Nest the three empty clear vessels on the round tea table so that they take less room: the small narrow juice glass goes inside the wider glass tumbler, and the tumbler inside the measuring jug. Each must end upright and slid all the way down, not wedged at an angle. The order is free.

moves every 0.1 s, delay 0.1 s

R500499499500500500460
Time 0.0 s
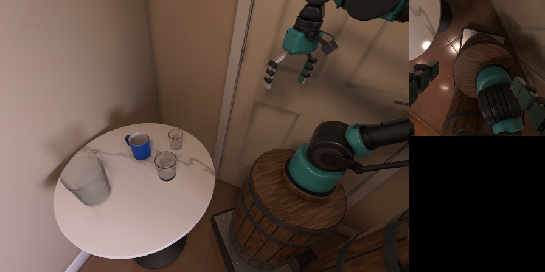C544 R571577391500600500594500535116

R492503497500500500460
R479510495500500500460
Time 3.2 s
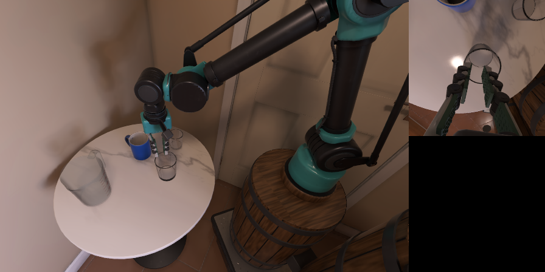C544 R473633366500600500594500535020

R502500500
R508508498
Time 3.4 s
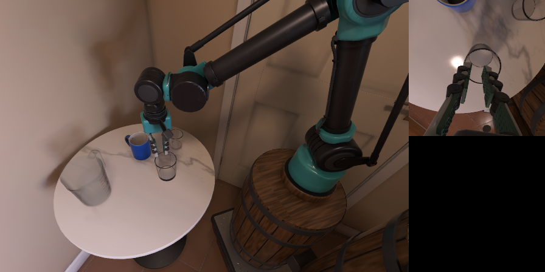C544 R473633366500600500594500535020

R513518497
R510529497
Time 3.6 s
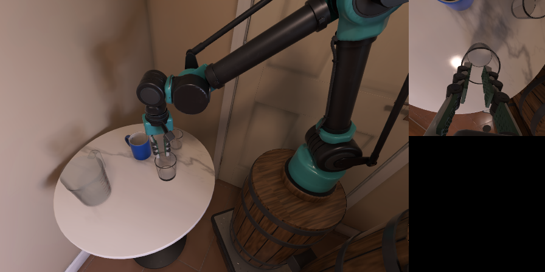C544 R475636366500600500594500535020

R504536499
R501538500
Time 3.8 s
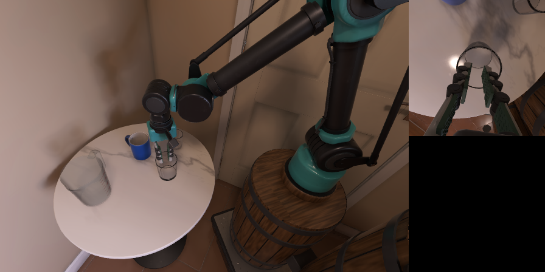C544 R476643365499600500594500535020

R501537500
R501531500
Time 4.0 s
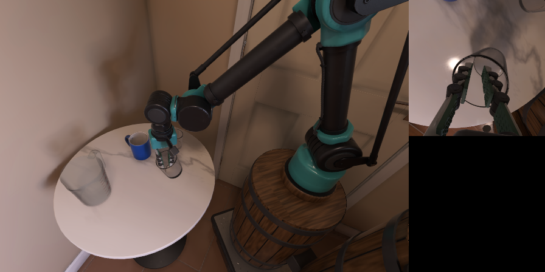C544 R476651365500600500594500535019

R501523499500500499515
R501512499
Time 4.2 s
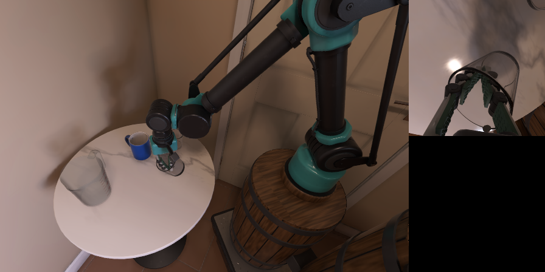C544 R476657366500600500594500535018

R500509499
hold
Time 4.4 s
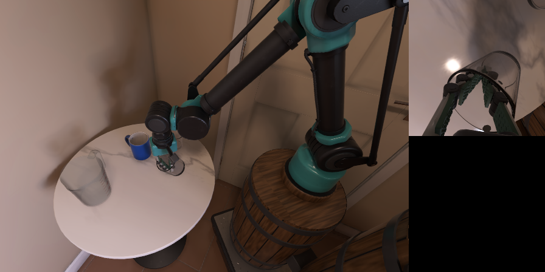C544 R477658365501600501594498534019

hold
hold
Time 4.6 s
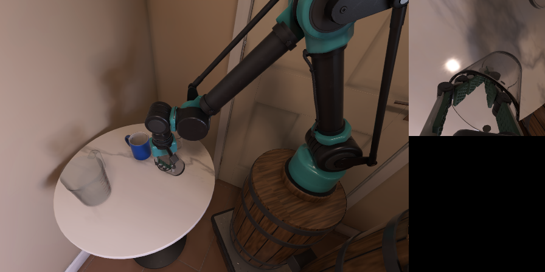C544 R477659365502600501594498534026

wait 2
R500500500
R501497500499500502490
R502494500
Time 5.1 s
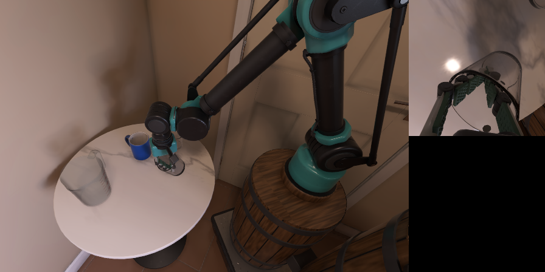C544 R477658365501600501594498534026

R504492501
R505493502
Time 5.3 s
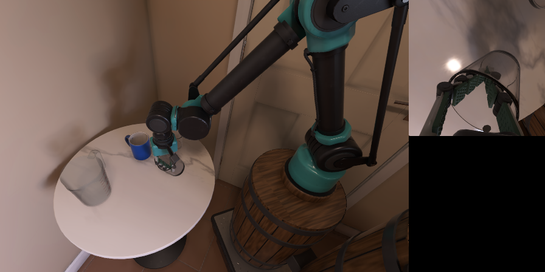C544 R477658365500600500594500534029

R505494502
R503496501500500500488
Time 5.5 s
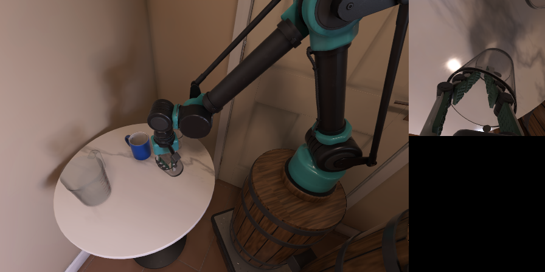C544 R478657366500600500594500534028

hold
hold
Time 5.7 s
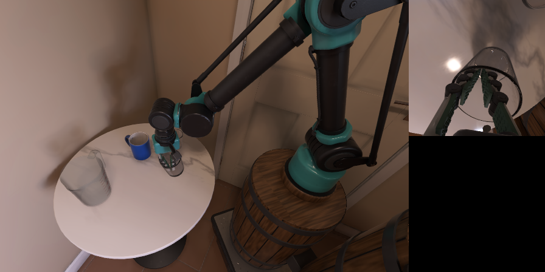C544 R478656366500600500594500534018

hold
hold
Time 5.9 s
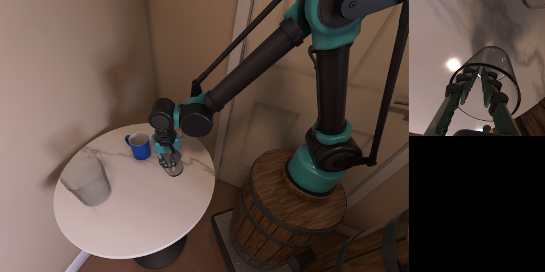C544 R478656366500600500594500534018

hold
hold
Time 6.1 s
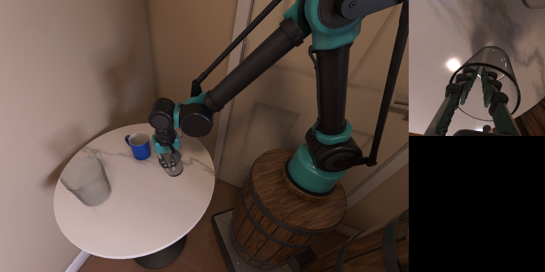C544 R478656366500600500594500534018

R504498503
R507498505
R509499506
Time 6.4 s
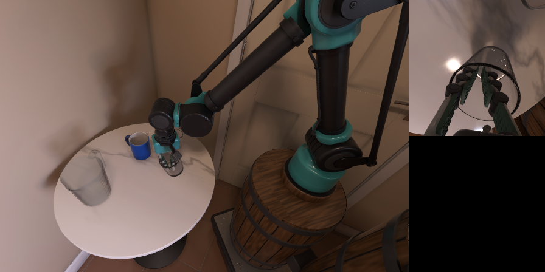C544 R479656367500600500594500534018

R509499507
R508499507
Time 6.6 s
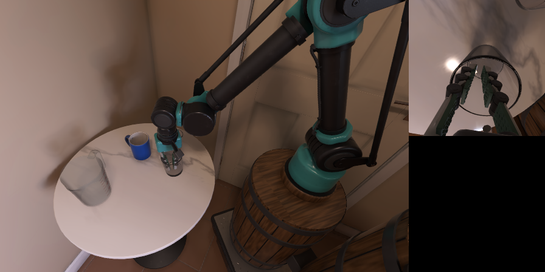C544 R480656368500600500594500534019

R507499506
R505499503
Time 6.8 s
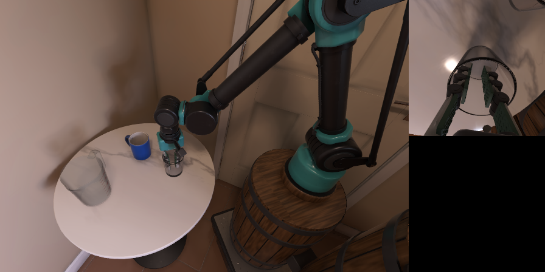C544 R482656370500600500594500534020

R503498501
hold
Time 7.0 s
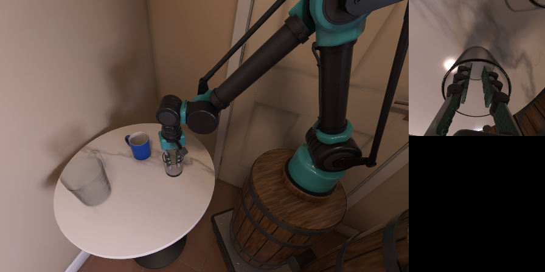C544 R483656371500600500594500534020

hold
R500507500
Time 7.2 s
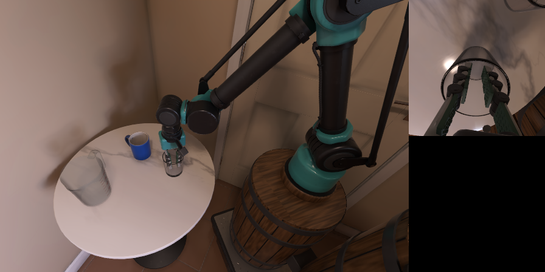C544 R483656371500600500594500534020

R499513499500500500515
R499510499
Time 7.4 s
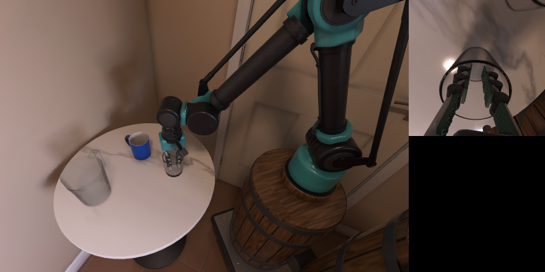C544 R483658371500600500594500534020

hold
hold
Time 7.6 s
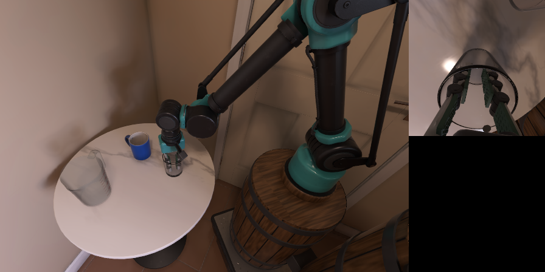C544 R482660370500600500594500534020

hold
hold
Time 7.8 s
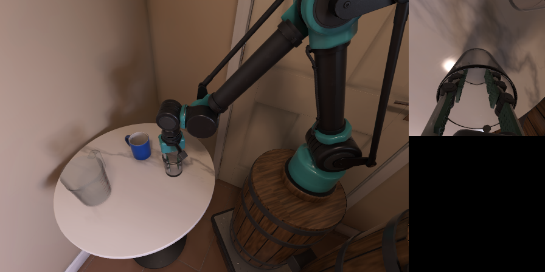C544 R483660370500600500594500534033

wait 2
R500490500500500500508
R499480499
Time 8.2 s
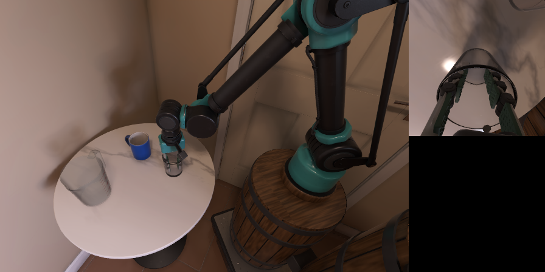C544 R483660370500600500594500534033

R493467497
R485458493
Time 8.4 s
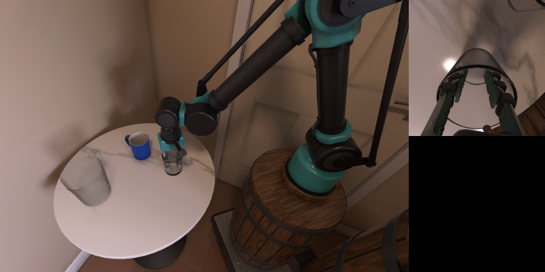C544 R482656370500600500594500534033

R475456489
R467459485
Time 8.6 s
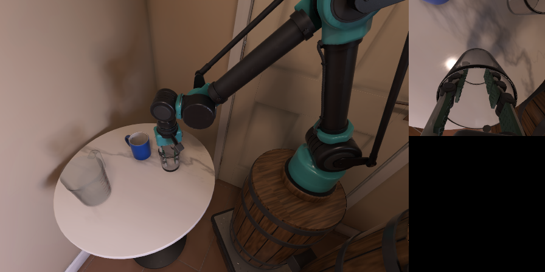C544 R479648369501600500594500534033

R462463483
R460466482
